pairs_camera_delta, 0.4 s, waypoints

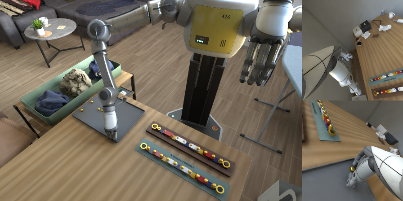R -194 189 1020, 1 71 70, 12 70 -71, 14, tips 16 29 122, 18 72 123, 7 47 80, -11 44 71. L 254 -94 488, 1 71 71, 37 -66 66, 104, tips 9 10 133, 25 -112 135, 6 -113 135, -11 -113 131. Base. Camera 863, -1 -71 -71

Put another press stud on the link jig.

R: position x=+0 y=+1 z=+2 rotation rx=+0.2 ry=+0.0 rz=+0.0 grip=-10 thumb thumb_x=+2 thumb_y=+8 thumb_z=+0 index index_x=+1 index_y=-6 index_z=+0 middle middle_x=+0 middle_y=+0 middle_z=+0 ring ring_x=+0 ring_y=+0 ring_z=-1 | L: position x=+0 y=+1 z=+0 rotation rx=+0.1 ry=-0.1 rz=+0.1 | base forward=+0 left=+0 turn_left=+0.0
